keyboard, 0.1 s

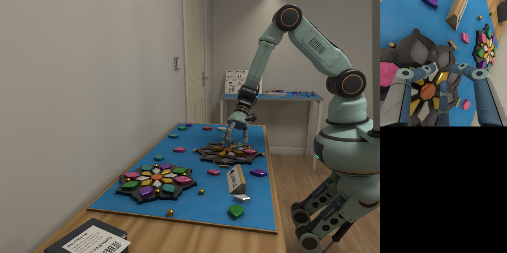R 160 362 1007, -37 76 -53, -92 -37 11, 36, tips 0 -26 146, 21 12 146, -24 14 146. Base. Camera 433, -1 26 96, 100 3 0

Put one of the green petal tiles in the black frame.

> a9 r3 w19 e2 index 1 1 1
